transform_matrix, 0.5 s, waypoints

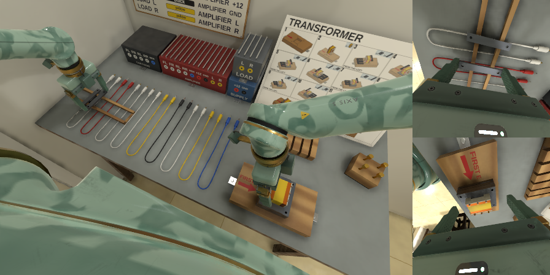R 337 -57 109, 0 -34 -94, 100 1 0, 110. L 387 602 49, 0 0 -100, 100 -5 0, 95. Base. Head 25 60. Camera 128 30 576, 46 22 -86, 43 -90 0
right matrix: -0.008 1.000 0.004 0.337 0.939 0.009 -0.345 -0.057 -0.345 0.001 -0.939 0.109; gripper: 0.110
left matrix: 0.050 0.999 0.004 0.387 0.999 -0.050 0.002 0.602 0.002 0.004 -1.000 0.049; gripper: 0.095
base: 0.000 0.000 0.000
head: 0.442 1.039

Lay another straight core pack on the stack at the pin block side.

right matrix: -0.012 1.000 -0.006 0.413 0.993 0.012 0.117 -0.050 0.117 -0.005 -0.993 0.140
left matrix: 0.125 0.992 -0.003 0.370 0.992 -0.125 0.001 0.489 0.001 -0.003 -1.000 0.090; gripper: 0.085
head: 0.444 1.037
